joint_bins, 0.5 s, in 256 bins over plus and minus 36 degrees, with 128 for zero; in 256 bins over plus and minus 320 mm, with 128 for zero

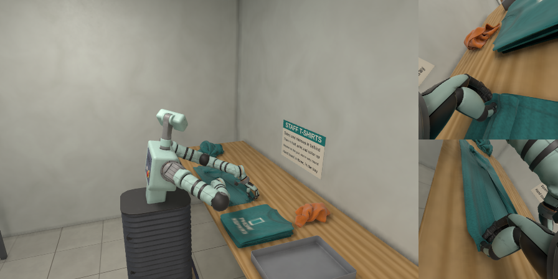R joints 57 71 -68 136 57 -60 60, 392 -136 14, 0 0 -100, 70 71 0, 6, tips 14 34 101, 18 51 103, 3 55 104. L joints 79 6 -58 57 61 -68 50, 597 -133 13, 0 0 -100, -82 57 0, 8, tips 14 -32 101, 17 -49 103, 4 -55 104. Torso joints 195. Base. Camera -143 -1628 960, 27 91 -31, 96 -29 -1

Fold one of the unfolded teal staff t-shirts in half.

129 125 128 125 128 127 128 0 128 129 128 128 126 127 128 126 128 126 130 128 133 127 126 131 0 128 126 128 128 130 128 128 130 128 128 128 128 128
